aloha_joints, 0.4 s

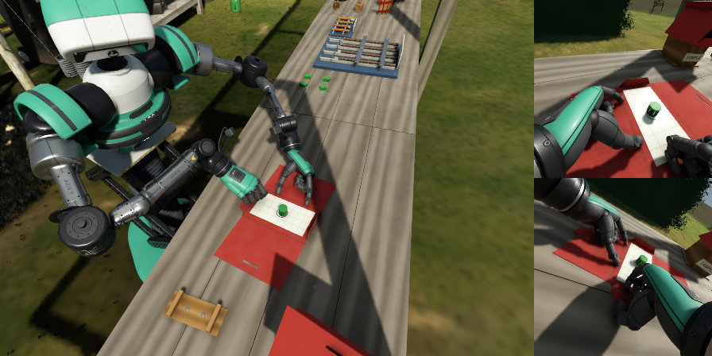R joints 79 33 -84 119 30 -81 89, 483 19 817, 7 17 -98, 100 1 7, 13, tips 18 27 106, 18 66 107, 6 43 74, -9 40 66, -21 39 59. L joints 64 50 -65 101 62 -34 63, 596 72 829, 1 -69 -73, -100 0 -2, 53, tips 25 -2 125, 21 -96 126, 6 -44 67, -9 -41 59, -21 -40 54. Torso joints 179. Base. Camera 840 -454 1537, -36 57 -74, 86 51 -3
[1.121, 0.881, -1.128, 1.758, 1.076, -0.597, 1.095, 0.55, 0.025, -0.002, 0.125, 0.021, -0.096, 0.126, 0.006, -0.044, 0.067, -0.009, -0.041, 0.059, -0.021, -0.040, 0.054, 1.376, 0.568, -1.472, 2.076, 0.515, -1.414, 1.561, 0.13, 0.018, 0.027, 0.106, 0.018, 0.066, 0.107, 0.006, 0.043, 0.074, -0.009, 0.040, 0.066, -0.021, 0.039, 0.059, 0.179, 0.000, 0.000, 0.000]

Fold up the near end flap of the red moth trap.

[1.106, 0.869, -1.138, 1.750, 1.024, -0.605, 1.130, 0.40, 0.016, -0.007, 0.125, 0.016, -0.087, 0.126, 0.006, -0.044, 0.067, -0.010, -0.041, 0.059, -0.021, -0.040, 0.054, 1.382, 0.565, -1.464, 2.065, 0.521, -1.413, 1.553, 0.10, 0.017, 0.030, 0.106, 0.018, 0.066, 0.107, 0.006, 0.043, 0.074, -0.009, 0.040, 0.066, -0.021, 0.040, 0.059, 0.178, 0.000, 0.000, 0.000]
